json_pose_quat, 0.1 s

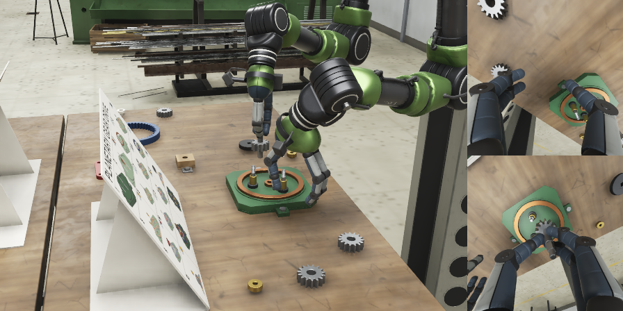R 404 113 151, -2 -9 -100, -29 -95 9, 0, tips 0 -9 145, 12 10 147, -12 4 146. L 361 314 104, 0 -1 -100, 74 -67 1, 63, tips 0 41 146, 12 -40 147, -12 -39 147. Base. Camera 565 1309 622, -8 -91 -41, -100 8 0
{"right": {"position": [0.404, 0.113, 0.151], "rotation": [0.045, 0.988, -0.146, -0.004], "gripper": 0.000, "thumb": [0.000, -0.009, 0.145], "index": [0.012, 0.010, 0.147], "middle": [-0.012, 0.004, 0.146]}, "left": {"position": [0.361, 0.314, 0.104], "rotation": [0.005, 0.913, 0.407, -0.002], "gripper": 0.063, "thumb": [0.000, 0.041, 0.146], "index": [0.012, -0.040, 0.147], "middle": [-0.012, -0.039, 0.147]}, "base": [0.000, 0.000, 0.000]}

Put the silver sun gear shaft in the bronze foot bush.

{"right": {"position": [0.383, 0.132, 0.155], "rotation": [0.042, 0.986, -0.164, -0.006], "thumb": [0.000, -0.004, 0.143], "index": [0.012, 0.005, 0.145], "middle": [-0.012, 0.002, 0.145]}, "left": {"position": [0.360, 0.384, 0.096], "rotation": [0.001, 0.908, 0.419, 0.000], "gripper": 0.064, "thumb": [0.000, 0.042, 0.146]}}
